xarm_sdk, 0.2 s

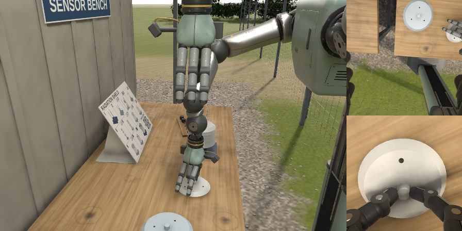R 462 44 34, 2 4 -100, 34 94 4, 11, tips 0 -16 144, 23 94 136, 0 13 145, -23 92 138. L 448 353 496, 0 -1 -100, 0 -100 1, 126, tips 0 76 145, 23 -74 147, 0 -74 147, -23 -74 147. Base. Camera 409 933 660, 14 -92 -38, -99 -15 0
right.set_servo_cartesian([462.2, 44.4, 34.0, 177.6, 0.1, 159.9])
right.set_gripper_position(75)
right.move_thumb(0.0, -16.0, 143.5)
right.move_index(23.0, 93.9, 135.9)
right.move_middle(0.0, 12.8, 145.0)
right.move_ring(-23.0, 92.5, 137.6)
left.set_servo_cartesian([448.1, 353.3, 496.0, 179.7, 0.1, -0.1])
left.set_gripper_position(850)
left.move_thumb(0.0, 75.7, 144.9)
left.move_index(23.0, -74.0, 146.6)
left.move_middle(0.0, -74.0, 146.6)
left.move_ring(-23.0, -74.0, 146.6)
base.move(0.0, 0.0, 0.0)

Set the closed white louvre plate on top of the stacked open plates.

right.set_servo_cartesian([462.4, 44.4, 34.2, 177.6, 0.1, 159.9])
right.set_gripper_position(0)
right.move_thumb(0.0, 2.1, 135.0)
right.move_index(23.0, 86.8, 139.9)
right.move_middle(0.0, -13.6, 131.2)
right.move_ring(-23.0, 89.4, 139.8)
left.set_servo_cartesian([448.1, 353.4, 495.9, 179.7, 0.1, -0.1])
base.move(0.1, 0.0, 0.0)
